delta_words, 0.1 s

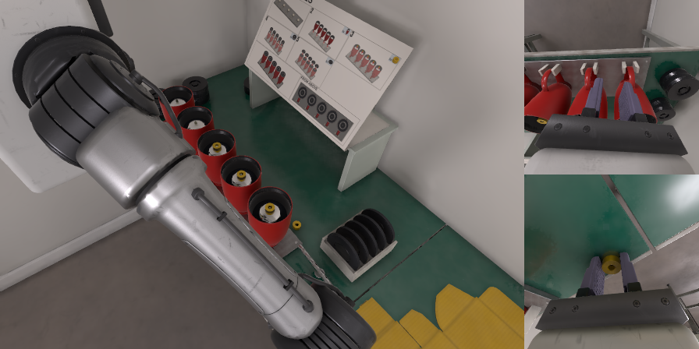R 64 916 223, 0 100 0, 9 0 -100, 28. L -409 692 814, 0 100 0, -39 0 92, 28. Base. Camera 1691, 0 78 63, 100 0 0

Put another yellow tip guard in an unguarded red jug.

R up 1 away 1 tipaway 0 close 28 L up 1
